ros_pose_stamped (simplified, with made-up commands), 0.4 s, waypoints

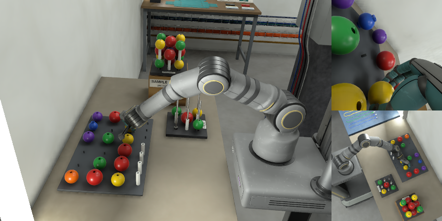R 568 -190 41, -15 -42 -89, 64 -73 24, 37, tips 13 14 104, 17 64 105, 3 64 105. Base. Camera 396 811 747, 3 -85 -53, -100 -6 4
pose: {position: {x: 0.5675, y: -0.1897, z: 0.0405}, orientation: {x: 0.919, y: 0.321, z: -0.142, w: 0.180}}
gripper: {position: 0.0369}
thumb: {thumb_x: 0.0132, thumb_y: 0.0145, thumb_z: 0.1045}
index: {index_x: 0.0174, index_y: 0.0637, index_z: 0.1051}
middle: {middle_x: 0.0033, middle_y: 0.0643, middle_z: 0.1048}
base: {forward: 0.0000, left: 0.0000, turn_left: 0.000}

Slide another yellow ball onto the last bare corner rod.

pose: {position: {x: 0.5547, y: -0.1929, z: 0.1132}, orientation: {x: 0.926, y: 0.308, z: -0.145, w: 0.163}}
gripper: {position: 0.0224}
thumb: {thumb_x: 0.0145, thumb_y: 0.0315, thumb_z: 0.1013}
index: {index_x: 0.0170, index_y: 0.0530, index_z: 0.1031}
middle: {middle_x: 0.0036, middle_y: 0.0591, middle_z: 0.1037}
base: {forward: 0.0000, left: 0.0001, turn_left: 0.000}
